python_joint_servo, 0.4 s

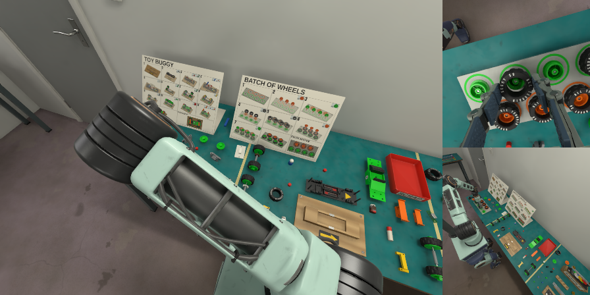R joints -83 60 -27 84 35 44 41, 268 516 61, -1 1 -100, -1 100 1, 54. Torso joints 402. Base. Camera -13 160 767, 53 20 -82, 35 -94 0
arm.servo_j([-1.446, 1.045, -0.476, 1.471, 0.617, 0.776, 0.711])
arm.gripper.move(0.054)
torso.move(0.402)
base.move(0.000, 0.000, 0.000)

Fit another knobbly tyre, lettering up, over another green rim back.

arm.servo_j([-1.440, 1.050, -0.472, 1.470, 0.619, 0.770, 0.707])
arm.gripper.move(0.046)
